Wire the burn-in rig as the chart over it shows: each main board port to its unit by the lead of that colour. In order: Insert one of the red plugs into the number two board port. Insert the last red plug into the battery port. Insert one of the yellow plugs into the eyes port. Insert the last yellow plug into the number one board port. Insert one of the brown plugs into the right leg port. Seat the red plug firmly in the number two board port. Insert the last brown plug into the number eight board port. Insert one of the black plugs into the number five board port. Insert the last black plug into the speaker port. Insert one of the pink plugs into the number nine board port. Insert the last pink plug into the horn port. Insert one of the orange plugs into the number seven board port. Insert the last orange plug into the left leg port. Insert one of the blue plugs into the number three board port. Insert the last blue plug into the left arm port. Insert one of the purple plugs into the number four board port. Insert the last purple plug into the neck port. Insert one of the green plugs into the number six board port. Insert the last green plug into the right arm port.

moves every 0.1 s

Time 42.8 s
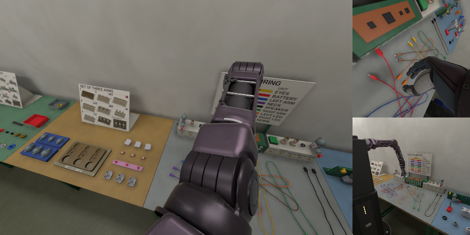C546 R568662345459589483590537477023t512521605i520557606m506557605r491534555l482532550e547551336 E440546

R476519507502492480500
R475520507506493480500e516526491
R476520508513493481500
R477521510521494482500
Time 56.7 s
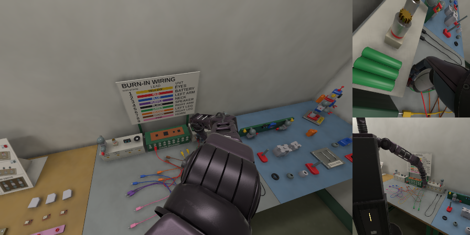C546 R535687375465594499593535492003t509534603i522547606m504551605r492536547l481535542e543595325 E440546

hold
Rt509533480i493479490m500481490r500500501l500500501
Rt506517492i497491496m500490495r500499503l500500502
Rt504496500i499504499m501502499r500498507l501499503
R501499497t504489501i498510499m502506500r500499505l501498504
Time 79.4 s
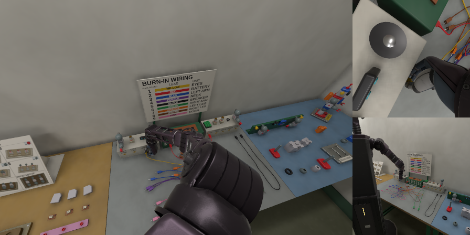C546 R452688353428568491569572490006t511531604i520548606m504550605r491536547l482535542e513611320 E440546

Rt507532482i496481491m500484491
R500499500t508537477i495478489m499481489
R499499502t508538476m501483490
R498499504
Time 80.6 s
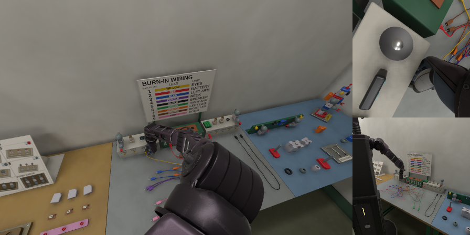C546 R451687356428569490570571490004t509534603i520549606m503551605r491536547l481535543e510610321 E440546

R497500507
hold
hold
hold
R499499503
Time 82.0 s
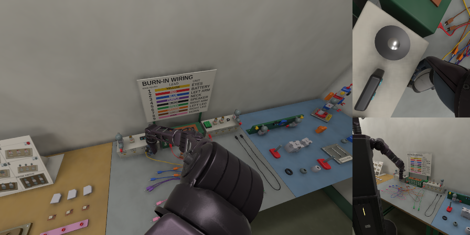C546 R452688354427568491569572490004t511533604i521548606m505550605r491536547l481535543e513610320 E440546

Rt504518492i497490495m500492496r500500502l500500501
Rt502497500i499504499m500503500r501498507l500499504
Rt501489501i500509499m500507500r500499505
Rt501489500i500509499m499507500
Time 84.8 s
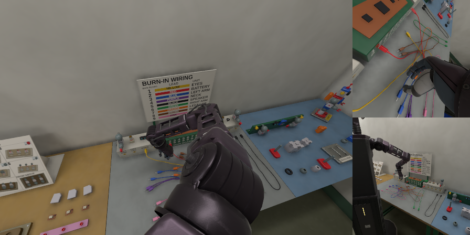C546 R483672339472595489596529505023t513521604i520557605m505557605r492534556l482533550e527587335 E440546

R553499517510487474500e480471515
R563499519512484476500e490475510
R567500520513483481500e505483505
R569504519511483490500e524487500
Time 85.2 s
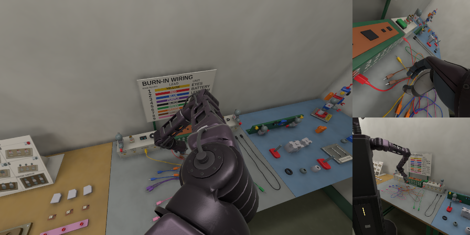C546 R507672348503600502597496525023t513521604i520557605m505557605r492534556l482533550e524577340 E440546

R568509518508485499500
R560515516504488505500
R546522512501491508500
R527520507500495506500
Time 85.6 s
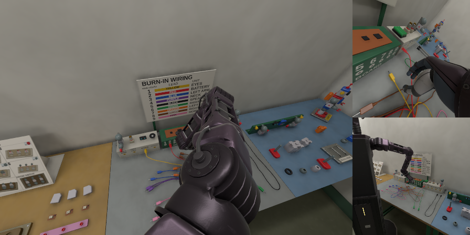C546 R530678354499600509591497541023t513521604i520557605m505557605r492534556l482533550e535575338 E440546

R511511503500498503500
hold
hold
hold
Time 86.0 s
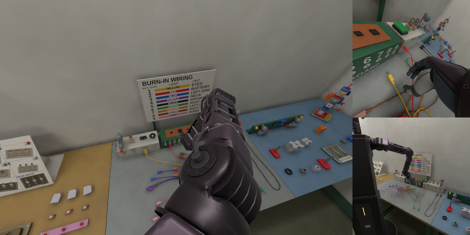C546 R533681355496599509591500543023t513521604i520557605m505557605r492534556l482533550e536576337 E440546

R498501501500505500500t500499500i500502500m500502500
R498504504500510500500
R496507508500516500500
R496510509500519500500
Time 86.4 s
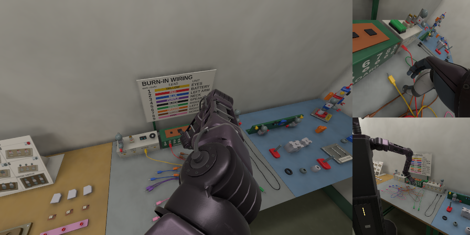C546 R532683357497599510595500532026t512520604i520559605m505559605r492534556l482533550e534577337 E440546

R496514510500521500500
R496518510500520500500
R497524510500518500500
R497528509500515500500
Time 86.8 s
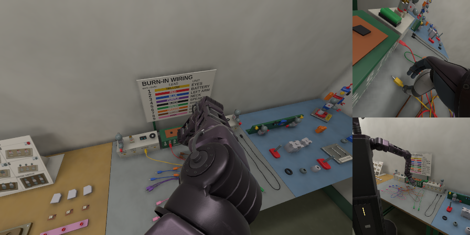C546 R531690361499600510600500505026t512520604i520559605m505559605r492534556l482533550e527585336 E440546

R498524506500510500500
R499516502
R500507500501501500500
R500502499
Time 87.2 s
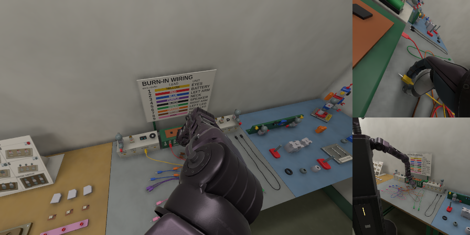C546 R531697363500600510600500496026t512520604i520559605m505559605r492534556l482533550e521594333 E440546

hold
hold
Rt500504500i500496500m500496500
hold
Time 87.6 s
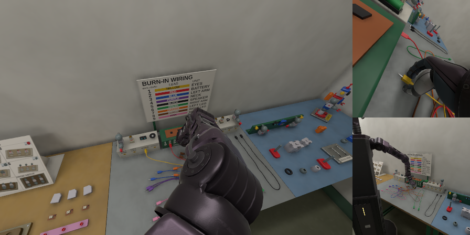C546 R531697363500599510600500496022t513522604i520557605m505557605r492534556l482533550e521594333 E440546

Rt500504500i500496500
Rt500503500i500496500m500496501
Rt500503500i500496500
Rt500503500i500495500m500496500
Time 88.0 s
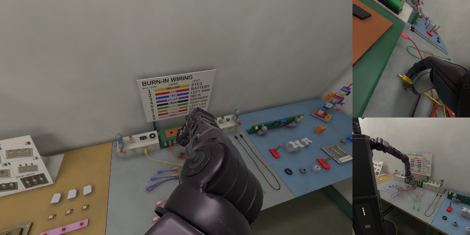C546 R531697363500599510600500496014t513526604i520552605m505553605r492534556l482533550e521594333 E440546

Rt500503500i500495500m500495500
Rt500503500i500495500m500495500
Rt500499500i499500500m500496500
Rm500498500
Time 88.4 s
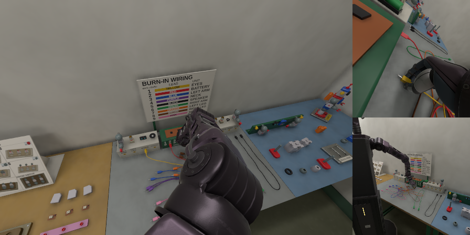C546 R531697363500599510600500496010t513526605i520549606m505549605r492534556l482533550e521594333 E440546

Rt501507498i499496499m500498499r500500499l500500499
Rt501515496i499492498m500496498r500500497l500500498
Rt502519494i499490497m500494497
Rm500493497l501500498
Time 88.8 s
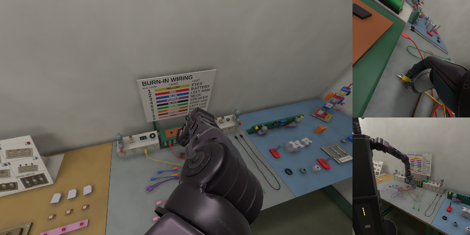C546 R531697363500599510600500496006t513529604i520548606m505548605r492534553l482533548e521594333 E440546

R499497499i498489496m499492497r500500498l501501498
R499491499r500500498
R497477497t502514495i497491496m499494497r500500498l500500498
R492460493500500501500t502511496i498492497m500496498r500500498l500500498
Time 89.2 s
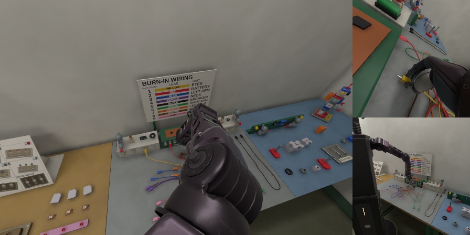C546 R531694363500599510600500496006t512529604i520548606m505548605r492534552l483534546e523590334 E440546

R484450486499498502500t502512496m500495498r500500498
R476451478499497503500t502514495i498491496r500500498l500500498
R466461472498496504500t502516494i497490496m500494497r500500498l500501498
R457474469498495506500t503517494m500493496r500501498
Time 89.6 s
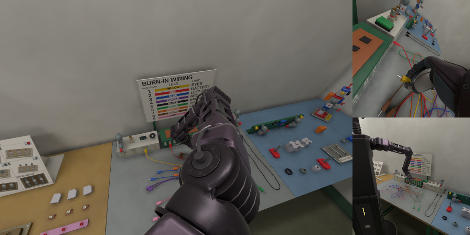C546 R519675354495599509600505501006t512529604i519548605m505548605r492534549l482534543e532575339 E440546

R452487467498494506500e488496504
R450497466498494506500
R451506466497495506500
R453516467497495505500t502514495i499491496m500494497r500501499l500501500
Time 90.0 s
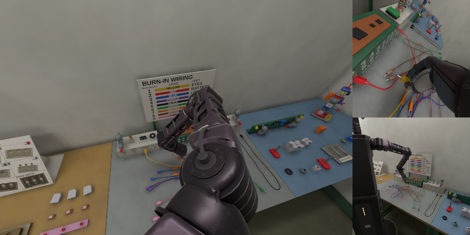C546 R501674342486599505599513508006t512529604i519548605m505548605r492535548l482535543e526576340 E440546

R459524475498496504500t502511496i499492497m500495498
R468528488499497503500
R479522498t503512496
R490511501t503514495i498491497m499494497
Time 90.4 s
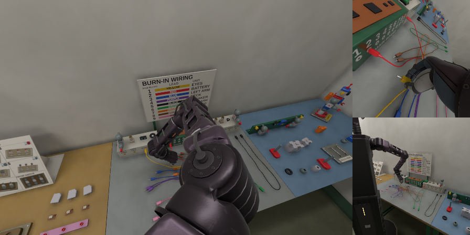C546 R489683338483598504598516511006t512529604i520548605m505548605r492536547l482535543e514585338 E440546

Rt503516494i498490496m499493496
Rt503511496i499492497m500495497
Rm500495498
hold
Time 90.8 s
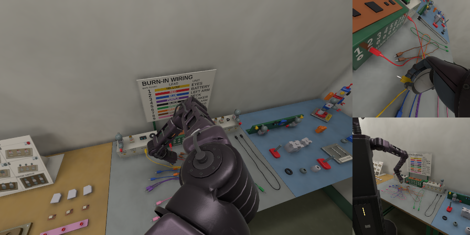C546 R489684338483598504598517511006t512529604i521547605m505548605r492536547l482535543e513585338 E440546

R499500503
R496500515
R493500527500501500500
R491499534
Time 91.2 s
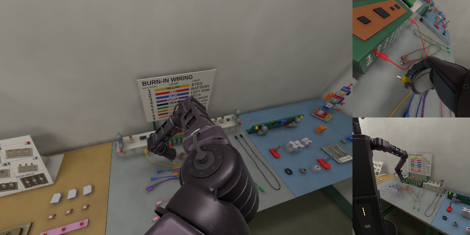C546 R487684345483598503598517510006t512529604i521547605m505548605r492536547l482535543e512585338 E440546

R492499533
R493499528
R495500519
R497499510
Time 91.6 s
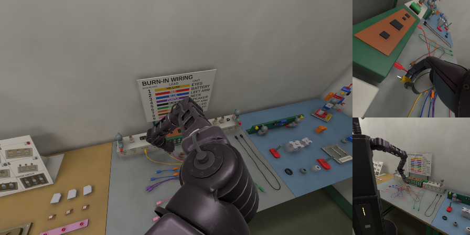C546 R485684355483598503598517510006t512529604i521547605m505548605r492536547l482535543e510586337 E440546

hold
hold
hold
R499504502500501500500t504512497i497492497
R498508504
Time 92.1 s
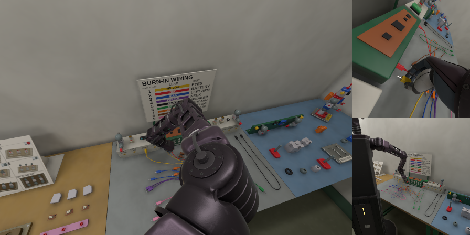C546 R485685356483598503598517510007t513529604i520548605m505548605r492536547l482535543e509586337 E440546

R498509505499501500500
R499506504
R499503504
R498500504
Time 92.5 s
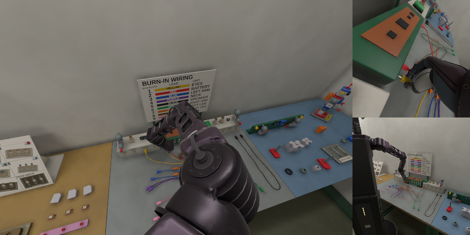C546 R484687358483598503598517509007t513529604i519548605m505548605r492536547l482535543e507589335 E440546

R498499505
R499499505
R499500504
R499499503
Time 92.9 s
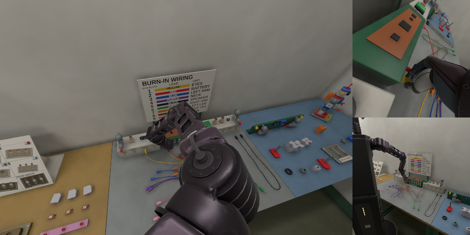C546 R484687360483598503598517509007t512529605i519547605m505548605r492536547l482535543e506589335 E440546

R498499503
R498499504t504514495i499491497
Rt504516494i498490496m500494497
Rt505517494i498489496m500493497
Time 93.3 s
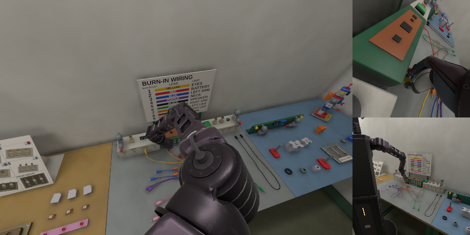C546 R483687361483598503598517509006t512529604i519548606m505548605r492536547l482535543e505589335 E440546

hold
hold
R499499500i498489495
Rt505523490i497486493m499490495
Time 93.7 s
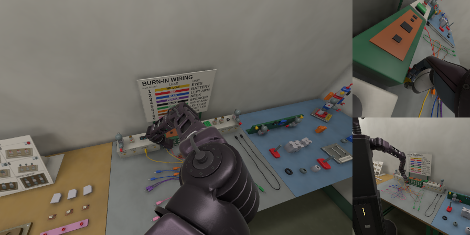C546 R483687361483598503598517509006t512529604i520547605m505548605r492536547l482535543e505589335 E440546

R499499499t507534480i496480489m499484491
Rt508537477i496478488m499483489
R500499500t508537477i496477488m500482489
R499499502
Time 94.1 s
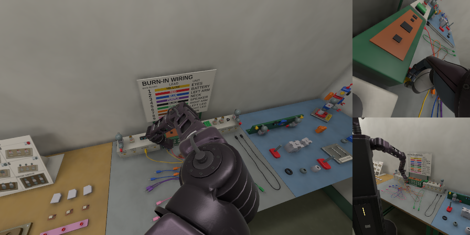C546 R483687361483598503598517509005t512531604i520547605m505548605r492536547l482535543e505589335 E440546

R497499505m499481489
R496500506
R495501507
R493500508
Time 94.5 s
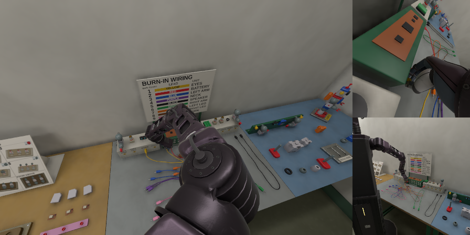C546 R483687363483599502598516509004t511531603i520548606m504549605r492536547l482535543e503590335 E440546

R493499508
R493497508t509535479i495475487m499480488
R496497506
R497497506
R498499507t507535478i496477488m499480488
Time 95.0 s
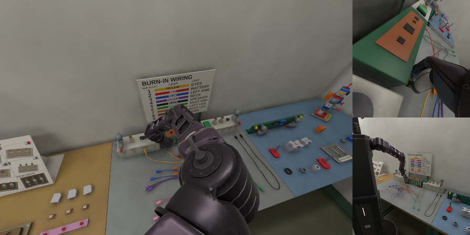C546 R482687363483599502598516509004t512532603i519549606m505549605r492536547l482535543e502591335 E440546

R498500507
hold
hold
R499500503
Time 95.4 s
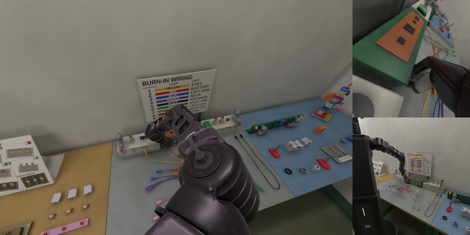C546 R482687364483599502598517509004t511532603i519548606m504549605r492536547l482535543e502591335 E440546

R501499500
R502499498
R502500496
R502499496
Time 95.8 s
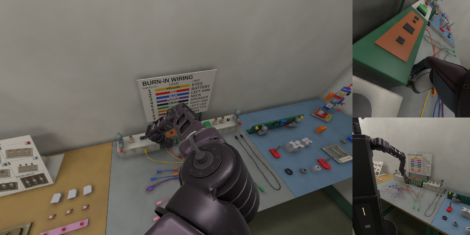C546 R483687362483598503598517509004t512531603i520548606m504548605r492536547l482535543e505590335 E440546

hold
Rt507537477i495476488m499480488
hold
hold
Rt505534480i495479490m499482490
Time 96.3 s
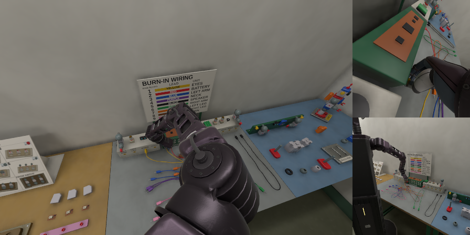C546 R483687362483598503598517509004t513531604i521548606m505548605r492536547l482535543e505590335 E440546

Rt502520491i497490495m499492495r500499501l500500502
Rt500500499i500503499m500503499r500498506l500499504
Rt500493501i500507500m501507500r500498507l501498504
Rt500492501i500507499m501507500l500499503
Rt500493501m500507501r500501503
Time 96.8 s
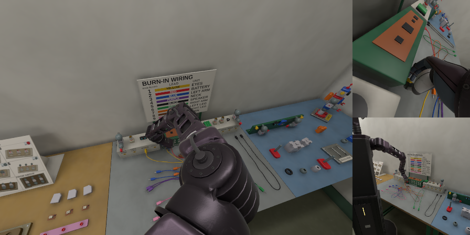C546 R483687362483598503598517509015t512525604i520553605m505552605r492533554l482534547e505589335 E440546

Rt500497500m500506501r500500502l500500501
Rt501500500i500502501l501499502
R501499498t500501500i500502501
R503495496l500500501
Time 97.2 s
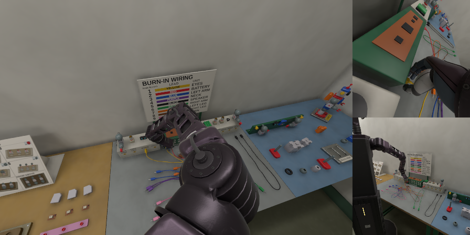C546 R483687362483598503598517509020t513523605i520555605m505556605r492533556l482533549e505589335 E440546

R505488489l500500501
R509478479
R511472468m500498500
R513472461i500499500m500497500
